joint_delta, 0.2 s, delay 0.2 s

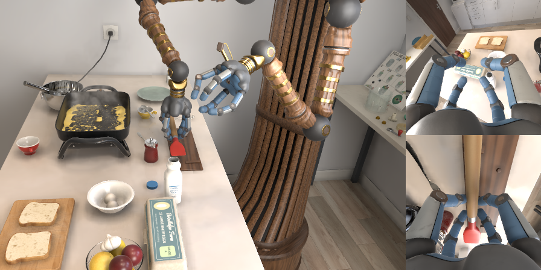R joints 34 88 -124 111 73 -60 -21, 564 -126 68, 0 -1 -100, -22 98 -1, 35, tips 0 -32 178, 24 1 177, 2 23 178, -31 -1 178. L joints 45 16 -59 137 -5 -83 133, 712 181 372, 90 -1 -43, 17 -91 38, 55, tips 0 37 179, 37 0 179, 0 -37 179, -36 0 179. Torso joints 545. Base. Camera 1450 920 844, -62 -61 -49, -73 68 8

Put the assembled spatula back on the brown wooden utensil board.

R495476487479481509495485t500509496i492492496m491490494r515507493 L500499500500500500500499i500500500m500500499r500500500
